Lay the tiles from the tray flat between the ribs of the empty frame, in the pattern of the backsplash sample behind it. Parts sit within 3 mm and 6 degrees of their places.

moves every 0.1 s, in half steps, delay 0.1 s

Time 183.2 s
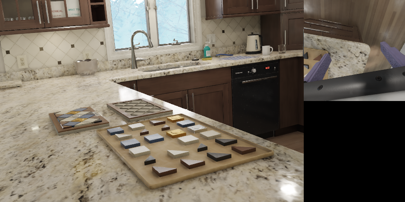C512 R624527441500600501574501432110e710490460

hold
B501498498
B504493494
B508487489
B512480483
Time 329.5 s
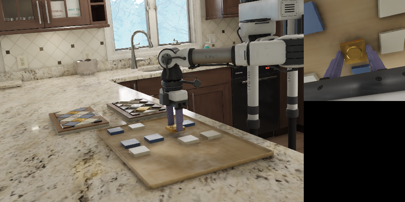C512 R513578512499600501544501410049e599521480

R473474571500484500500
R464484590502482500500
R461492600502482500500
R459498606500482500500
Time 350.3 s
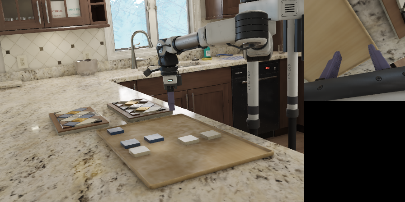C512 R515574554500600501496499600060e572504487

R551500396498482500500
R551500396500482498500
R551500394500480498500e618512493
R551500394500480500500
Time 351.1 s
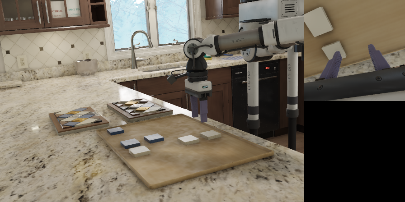C512 R536575510500600501469499595060e621507484

R527520445498484500500
R516520467498488500500
R507512484
R502504494500498500500
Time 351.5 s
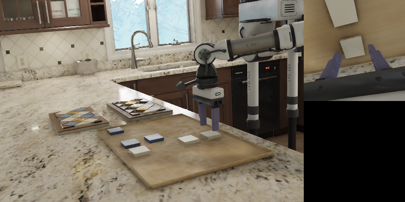C512 R541580499500600501459499591060e630509486

hold
hold
R498508500
R498518500
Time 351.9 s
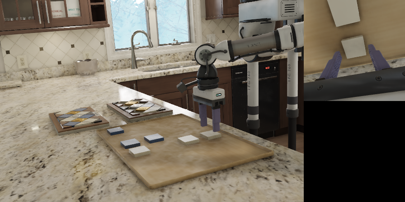C512 R541580499500600501459499591060e630509486

R500520500
R500514500
R500510500
R500508500
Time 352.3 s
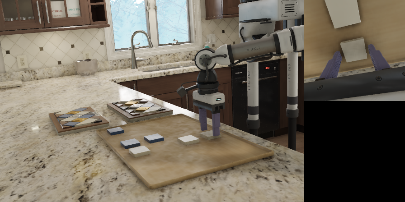C512 R541583499500600501459499591060e630511486

hold
hold
R500500500500500500483
hold
hold
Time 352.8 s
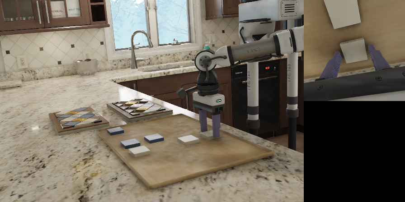C512 R541584499500600501459499591060e630511486

hold
hold
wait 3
R500488500
R500476502500498500500
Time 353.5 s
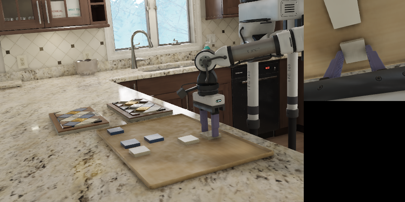C512 R541584499500600501459499591049e630511485

R495468514500494500500
R487466529500490500500
R476468549500488500500
R467476569500486500500
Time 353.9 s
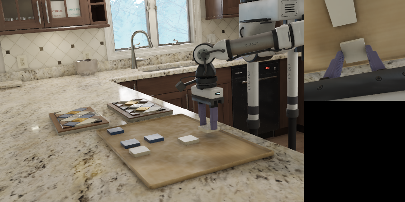C512 R539577503500600501454499589049e626507485

R458486586500484500500
R454492596500484500500
R451496600502484500500e404492490
R451498602502484500500e398494493
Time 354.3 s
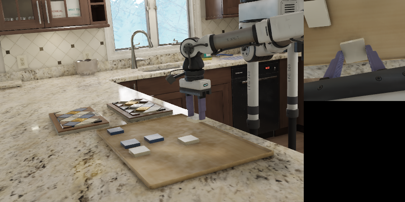C512 R530574522500600500445500583049e609503483

R451500602500484500500e392490499
R451500600500484500500e385492509
R451500600500484502500e387492517
R453500600502484502500
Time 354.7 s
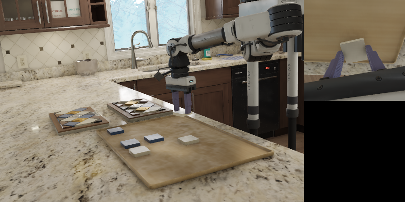C512 R520574543501600501435500576049e585501485

R453500602502484500500
R453500600500484500500
R451500600500484500500
R451500602500484500500
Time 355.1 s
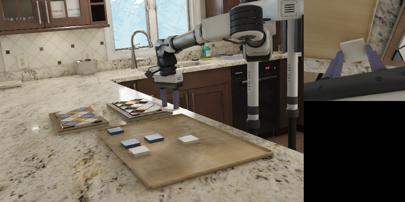C512 R511575564500600500427500568049e561499494

R453500602502484500500
R453500600502484502500
R453498600500484502500
R451498600500484500500
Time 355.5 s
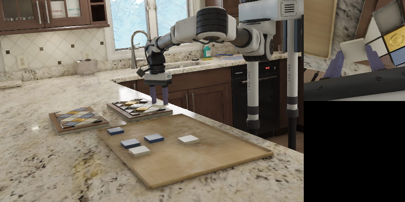C512 R501575586500600501419500559049e540499509

R451500600500484500500
R453502600500484500500
R453502600500484502500
R453504598502484502500
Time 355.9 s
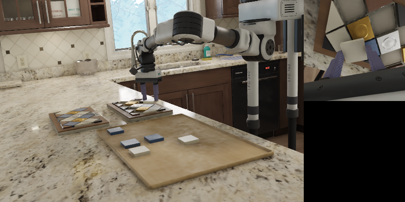C512 R492575604501600500413501550049e529499523

R458508588502484502500e456522578
R465514574500486500500
R476514553500488500500
R485512531500490500500
